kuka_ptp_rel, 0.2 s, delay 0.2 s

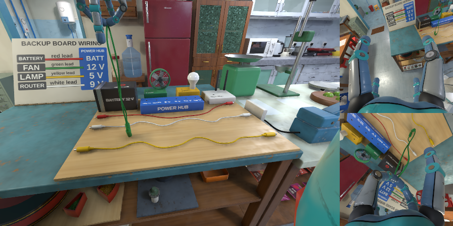R joints 96 56 -73 101 86 -97 10, 506 -221 295, 28 -20 -94, 58 81 0, 0, tips 0 -5 113, 76 0 122, 0 5 113, -85 0 118. L joints 5 75 51 131 -74 81 -50, 341 368 429, 72 -48 -50, -29 -86 42, 126, tips 0 73 123, 73 0 123, 0 -73 123, -73 0 123. Torso joints 469. Base. Head -44 28. Camera 142 -63 270, 64 -61 -47, -69 -72 0

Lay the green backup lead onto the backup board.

R: PTP_REL {A1 -0.68, A2 0.34, A3 -0.16, A4 0.17, A5 -0.53, A6 0.54, A7 -0.27}
R: GRIP(0.4)
